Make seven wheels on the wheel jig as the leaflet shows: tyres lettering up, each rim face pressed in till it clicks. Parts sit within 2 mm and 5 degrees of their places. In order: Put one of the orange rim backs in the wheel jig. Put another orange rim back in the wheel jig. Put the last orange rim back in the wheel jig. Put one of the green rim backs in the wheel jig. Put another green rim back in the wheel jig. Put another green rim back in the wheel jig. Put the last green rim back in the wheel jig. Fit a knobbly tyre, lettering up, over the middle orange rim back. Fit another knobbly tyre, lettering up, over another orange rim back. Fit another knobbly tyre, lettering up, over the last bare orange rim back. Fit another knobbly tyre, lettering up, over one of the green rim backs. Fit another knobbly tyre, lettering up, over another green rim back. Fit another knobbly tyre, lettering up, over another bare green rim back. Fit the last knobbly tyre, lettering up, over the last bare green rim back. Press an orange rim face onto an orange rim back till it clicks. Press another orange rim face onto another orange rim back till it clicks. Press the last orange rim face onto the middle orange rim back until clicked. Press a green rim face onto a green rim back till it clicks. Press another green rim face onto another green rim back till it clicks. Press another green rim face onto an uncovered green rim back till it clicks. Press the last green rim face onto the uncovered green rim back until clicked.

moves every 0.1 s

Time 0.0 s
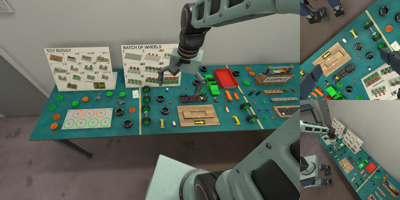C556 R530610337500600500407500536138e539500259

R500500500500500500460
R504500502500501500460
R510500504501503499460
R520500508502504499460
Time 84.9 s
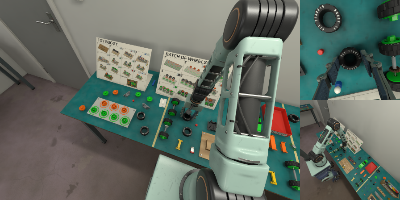C556 R560686344500600500406500535055e552534314

hold
hold
R500499500
R500494500
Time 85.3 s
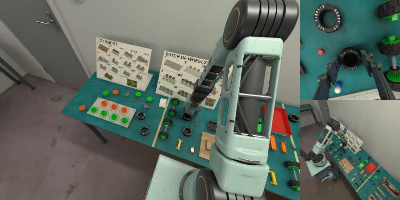C556 R560686343500600500406500535054e552533314

R500487500
R500476500
R497467501
R487463502
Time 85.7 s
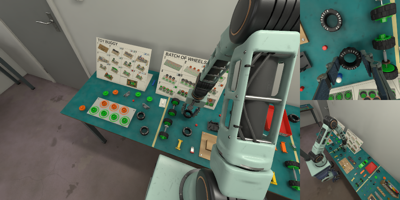C556 R559674344500600501407500536054e550526308

R474466503
R461479506
R453492508
R449500509
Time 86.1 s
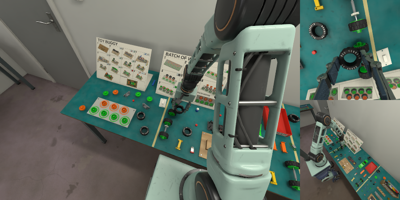C556 R542667347501600500407500536054e539520302

R449501508
R448500508
R449500508
R449500507
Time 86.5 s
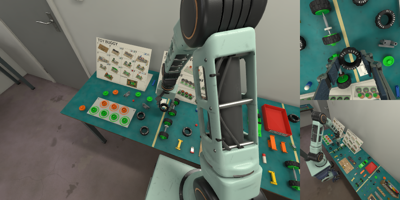C556 R519667350501600500407501536054e525523302

R450500508
R449499508
R450500508
R449500508
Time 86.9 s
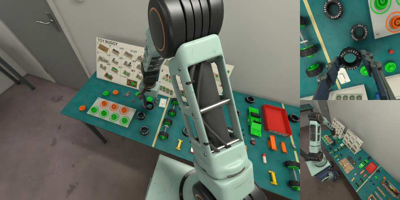C556 R497667354501600500407501536054e513526302

R450500508
R449499509
R449500508
R449500508
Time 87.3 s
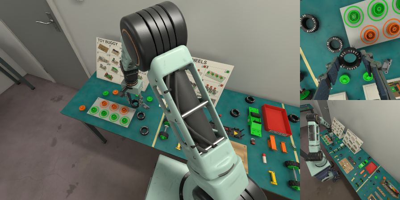C556 R475667357501600500407501536054e501533302

R450500508
R449499508
R450500508
R450503508
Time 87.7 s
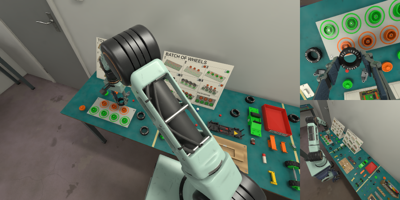C556 R453667361501600500407501536054e491542302

R454508508
R466517506
R480524503
R491523501
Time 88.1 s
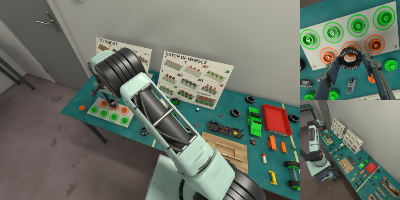C556 R440675363501600500407501536054e483555304

R497515501
R500507500
hold
hold
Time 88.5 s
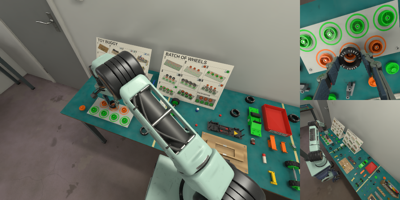C556 R439678363500600501407500536054e483558304

hold
R500504500
R499508500
R499510499
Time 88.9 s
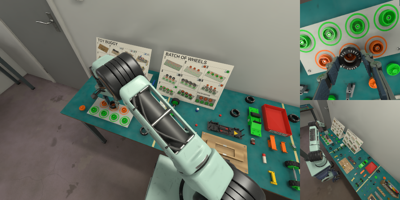C556 R439680363500600500407500536054e482559305

R499509499
R500509500
R500508501
R500505501
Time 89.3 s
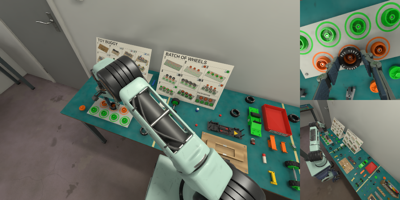C556 R439684363500600500407500536054e482562305

hold
hold
R500501500500500500510
R500501500500500500508
hold
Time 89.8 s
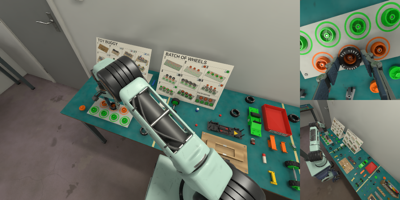C556 R439684363500600501407500536060e482562306

hold
R500496500
R500490500
R503481500e500487494
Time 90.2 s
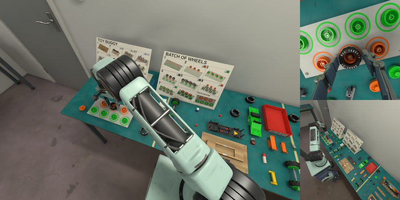C556 R439682363500600501407500536063e482561305

R508473499e504478493
R519472498
R535476498
R547484497
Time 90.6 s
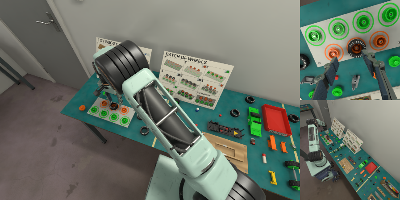C556 R448671362500600501407499536063e487548303

R551492496
R553497496
R553500496
R552500496
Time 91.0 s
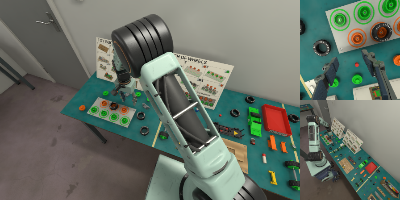C556 R470669361499600501407499536063e498537303

R552500496
R552500497
R552500497
R553500496
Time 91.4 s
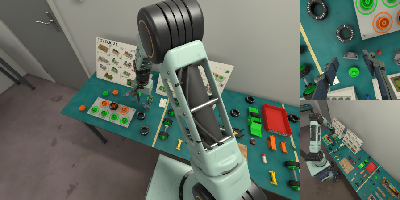C556 R493669359499600501407499535063e510531305

R552500496
R552501497
R553500497
R553500496
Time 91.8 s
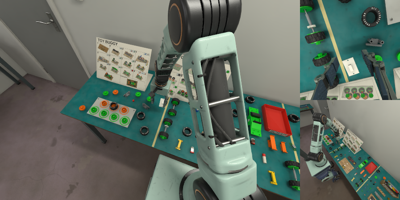C556 R516669357500600501406499535063e523527306

R552500496
R552500497
R552500496
R553500496
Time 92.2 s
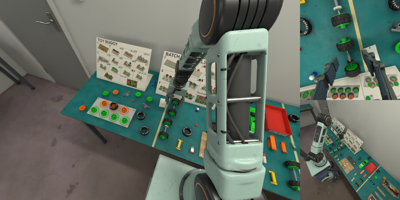C556 R539669356499600500406499535063e536525307

R553500496
R553500497
R553500496
R553500496
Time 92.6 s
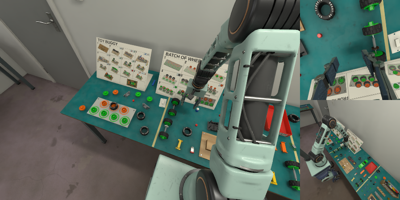C556 R562669354500600500406499535063e550525306

R553500496
R552500497500501499500
R552500496
R552500496
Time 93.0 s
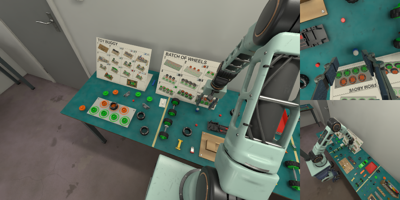C556 R585669352500600500407500536063e563527305

R553500496
R553500496
R553500496
R553500496
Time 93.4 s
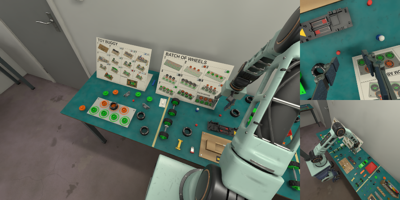C556 R609669351500600500407500536063e576532304

R552500496
R551504496
R551509496
R544515497
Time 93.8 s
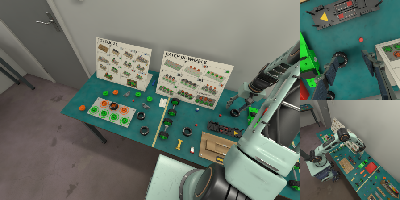C556 R631671349500600500407500536063e588539302

R533521498
R519522499
R508517500
R502510500
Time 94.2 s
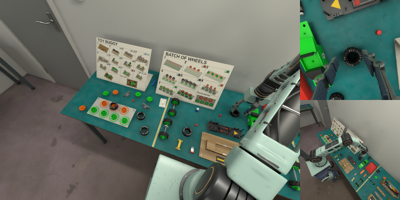C556 R641679348500600500407500536063e595549303

hold
hold
hold
R499503505500500500503
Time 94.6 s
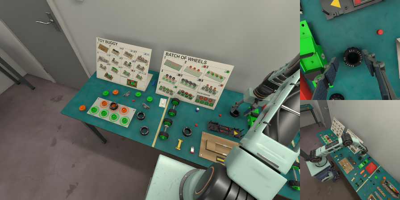C556 R641680348500600500407500536063e596549303

R499505508
R498506507
R499506504500499500500
R500512502
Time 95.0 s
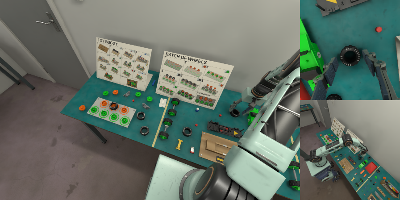C556 R641683351500600500407500536066e596552305

R500515501
R500510500
R500503500
hold
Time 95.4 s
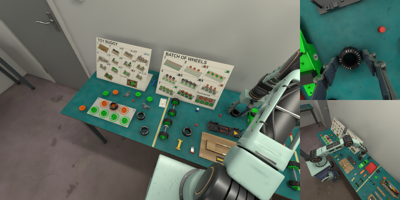C556 R641687351500600500406500535066e597555306

hold
R500500500500500500480
hold
hold
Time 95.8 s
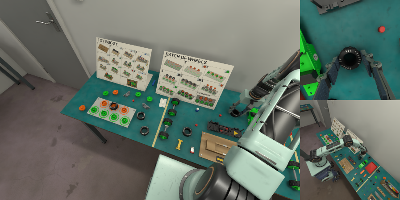C556 R641687351500600500406500535055e597555306

hold
hold
hold
R500496500
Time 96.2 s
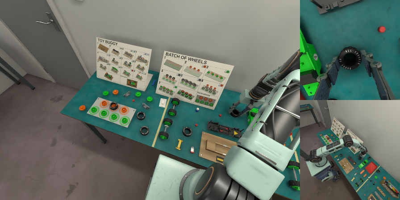C556 R641687351500600500406500535054e597555306

R500490500
R497481500
R493471500
R483466501e482471496
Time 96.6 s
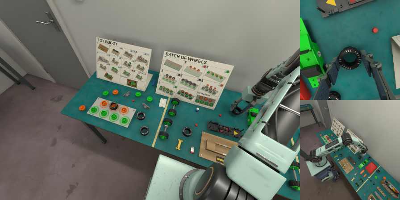C556 R639677351500600500407500535054e594549304

R469467501e474467498
R456475501
R449486501
R446495501
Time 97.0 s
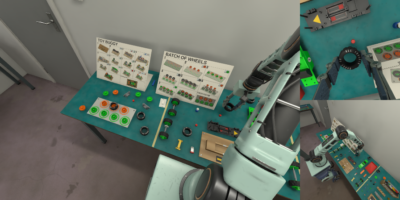C556 R619668351501600500406501535054e582536304

R446498502
R445499502
R446500502
R446501502
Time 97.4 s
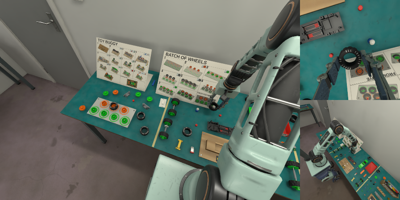C556 R595668352501600500406501535054e569529305

R446501502
R446500501
R446500501
R446500502
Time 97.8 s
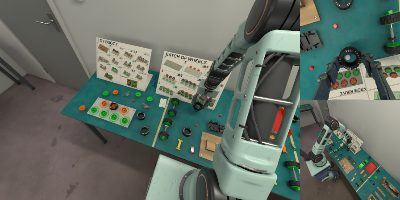C556 R572668353501600500406501535054e556525306

R446500502
R445499502
R446500501
R446500501
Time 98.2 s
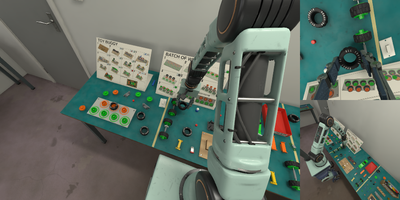C556 R548668354500600500407500536054e542524306

R445500501
R445500502500500501500
R445500502
R445500502
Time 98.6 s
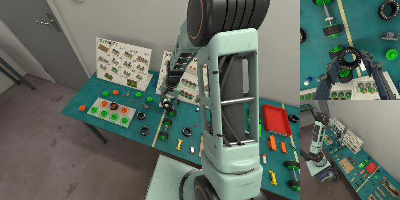C556 R524668354500600500407500536054e529524305

R445500501
R445500501
R445500501
R445500502
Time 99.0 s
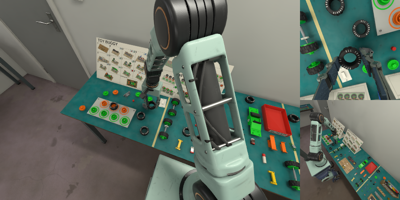C556 R500668355500600500407500536054e515527304

R446499502
R446500501
R446500501
R446503502
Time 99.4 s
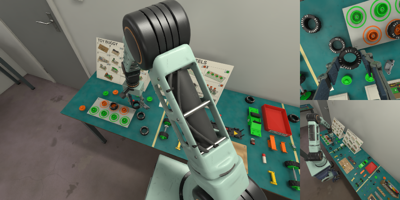C556 R476668356500600500407500536054e503532302

R447507502
R454514501
R466520501500500501500
R479521501
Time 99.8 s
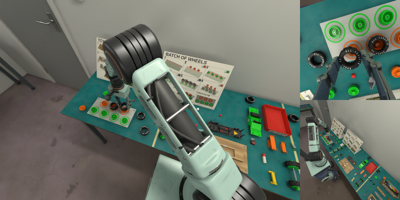C556 R458675356500600499407500536054e492542302

R490517501
R497510500
R500504500
hold
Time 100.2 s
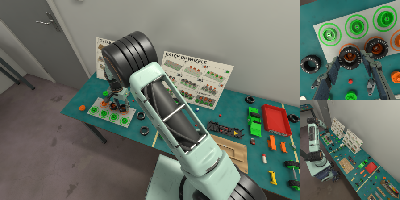C556 R457679356499600500407499536054e490546304

hold
R500500500
R500502500
R501504501500500499500
R501506501
